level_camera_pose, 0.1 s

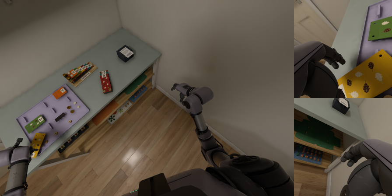R 213 638 271, 0 100 0, -44 0 90, 88, tips 15 -4 125, 25 98 125, 5 99 125, -11 40 66, -27 37 59. L -782 724 -83, 1 100 -2, 100 -1 -5, 86, tips 15 4 124, 25 -97 125, 5 -98 125, -11 -40 66, -27 -38 59. Base. Head -17 69. Camera 784, 0 93 36, 100 0 0
R553659318500600500456500590088t500500500i500500500m500500500r500500500l500500500 L304681229501600498600499495086t500500500i500500500m500500500r500500500l500500500 B500500500 E500500

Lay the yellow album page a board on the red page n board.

Ri500499500 L304685229 E501500
